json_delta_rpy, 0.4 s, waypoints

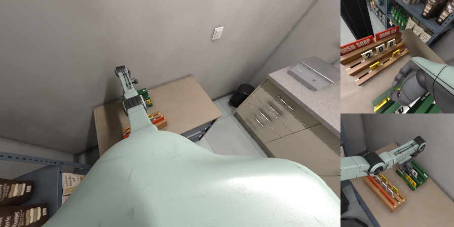R 684 57 129, 5 -48 -87, -57 70 -42, 2, tips 24 31 149, 27 60 147, 7 43 87, -12 40 81. Camera 93 -20 889, 46 -15 -87, -31 -95 0

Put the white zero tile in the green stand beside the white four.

{"arm": {"position": {"x": -29.7, "y": 0.2, "z": -0.6}, "rotation": {"roll": 3.2, "pitch": 2.8, "yaw": -25.3}, "grip": 0.01, "thumb": {"thumb_x": 0.5, "thumb_y": -0.6, "thumb_z": 0.0}, "index": {"index_x": 0.0, "index_y": -0.6, "index_z": -0.8}, "middle": {"middle_x": 0.0, "middle_y": 0.0, "middle_z": -0.1}, "ring": {"ring_x": 0.0, "ring_y": 0.0, "ring_z": -0.1}}}
